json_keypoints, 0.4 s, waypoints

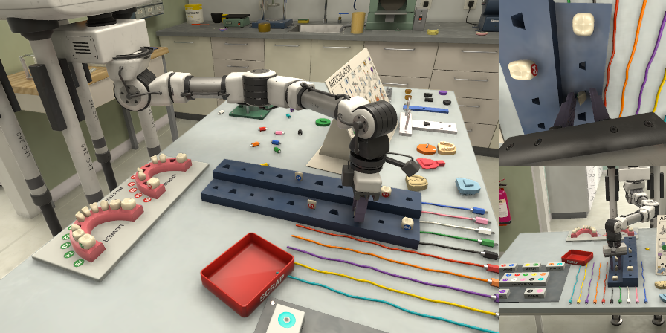R 893 -124 42, -1 1 -100, 22 -98 -1, 27. Base. Camera 904 -759 531, -34 79 -52, 93 37 -5
{"arm": {"points": [894.2, -125.2, 161.8, 887.7, -101.6, 42.0, 897.9, -147.1, 41.6]}, "base": [0.0, 0.0, 0.000]}

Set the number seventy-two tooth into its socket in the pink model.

{"arm": {"points": [894.0, -125.2, 161.7, 890.5, -114.6, 41.8, 894.9, -134.1, 41.6]}}
